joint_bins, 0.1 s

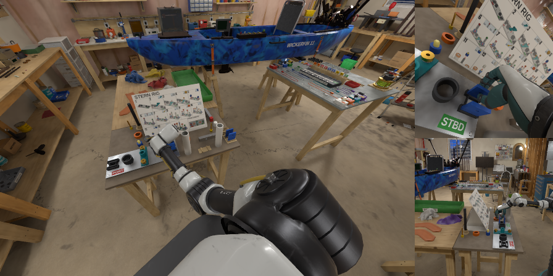R joints 29 -3 72 -21 -59 26, 625 -252 927, 14 -5 -99, 92 -37 14, 11, tips 14 32 124, 24 58 125, 7 59 125, -10 43 56, -22 42 51. Torso joints 444. Base. Head -41 47. Camera 53 -56 1546, 51 -45 -73, -66 -75 0

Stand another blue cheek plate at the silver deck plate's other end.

128 128 128 128 128 128 37 128 128 128 128 128 128 128 128 128 128 128 130 128 128 129 128 128 128 128 128 128
